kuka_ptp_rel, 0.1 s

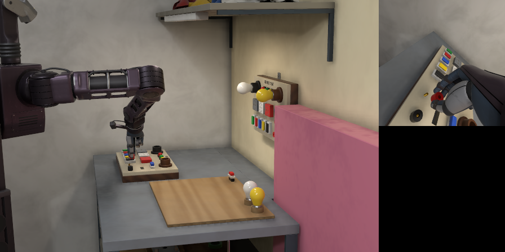R joints 96 45 -123 112 59 -28 37, 473 -66 92, 0 1 -100, 65 76 0, 11, tips 13 25 105, 21 48 106, 5 50 105, -9 35 47, -18 35 43. Torso joints 710. Base. Camera -833 -1565 564, 72 67 -18, 68 -74 -2

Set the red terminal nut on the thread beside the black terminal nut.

PTP_REL {A1 0.46, A2 -1.15, A3 -0.90, A4 -0.66, A5 0.65, A6 1.13, A7 -0.37}
GRIP(0.0)
SET_torso({t1 -2.7})
